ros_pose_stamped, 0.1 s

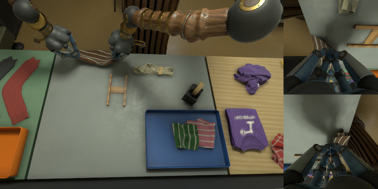R 301 -430 81, 1 35 -94, -70 67 25, 0, tips 0 -9 180, 11 1 182, 1 9 183, -9 0 183. L 302 -210 80, 0 -34 -94, 72 66 -24, 0, tips 0 9 181, 13 -1 182, 1 -7 183, -9 0 184. Base. Camera 824 -112 800, -37 7 -93, 1 100 7
right_pose: {position: {x: 0.3013, y: -0.4298, z: 0.0807}, orientation: {x: -0.372, y: 0.911, z: 0.166, w: 0.071}}
right_gripper: {position: 0.0000}
right_thumb: {thumb_x: 0.0000, thumb_y: -0.0092, thumb_z: 0.1800}
right_index: {index_x: 0.0114, index_y: 0.0009, index_z: 0.1825}
right_middle: {middle_x: 0.0005, middle_y: 0.0089, middle_z: 0.1832}
right_ring: {ring_x: -0.0089, ring_y: -0.0001, ring_z: 0.1831}
left_pose: {position: {x: 0.3016, y: -0.2101, z: 0.0800}, orientation: {x: 0.382, y: 0.908, z: -0.159, w: 0.067}}
left_gripper: {position: 0.0000}
left_thumb: {thumb_x: 0.0000, thumb_y: 0.0087, thumb_z: 0.1810}
left_index: {index_x: 0.0126, index_y: -0.0015, index_z: 0.1817}
left_middle: {middle_x: 0.0009, middle_y: -0.0075, middle_z: 0.1827}
left_ring: {ring_x: -0.0095, ring_y: 0.0000, ring_z: 0.1835}
base: {forward: 0.0000, left: 0.0000, turn_left: 0.000}

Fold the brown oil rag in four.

right_pose: {position: {x: 0.3147, y: -0.4298, z: 0.0689}, orientation: {x: -0.372, y: 0.911, z: 0.164, w: 0.071}}
right_thumb: {thumb_x: 0.0000, thumb_y: 0.0180, thumb_z: 0.1617}
right_index: {index_x: -0.0302, index_y: 0.0001, index_z: 0.1509}
right_middle: {middle_x: 0.0002, middle_y: -0.0346, middle_z: 0.1522}
right_ring: {ring_x: 0.0345, ring_y: 0.0001, ring_z: 0.1520}
left_pose: {position: {x: 0.3143, y: -0.2099, z: 0.0684}, orientation: {x: 0.383, y: 0.908, z: -0.159, w: 0.068}}
left_thumb: {thumb_x: 0.0000, thumb_y: -0.0205, thumb_z: 0.1607}
left_index: {index_x: -0.0292, index_y: -0.0001, index_z: 0.1508}
left_middle: {middle_x: 0.0000, middle_y: 0.0365, middle_z: 0.1515}
left_ring: {ring_x: 0.0363, ring_y: -0.0002, ring_z: 0.1518}
base: {forward: 0.0000, left: -0.0002, turn_left: 0.000}
